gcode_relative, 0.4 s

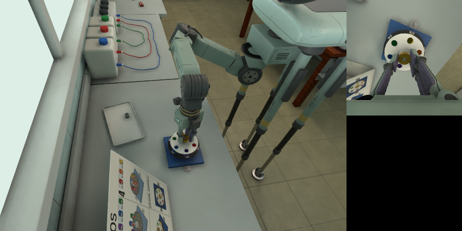R 603 310 917, 0 0 -100, -94 -35 0, 28. Base. Camera 764 739 1541, -16 -65 -75, -98 18 6

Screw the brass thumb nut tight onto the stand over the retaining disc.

G91 G1 X0.0 Y0.0 Z0.0 A0.2 B-0.3 C9.6 S43.3
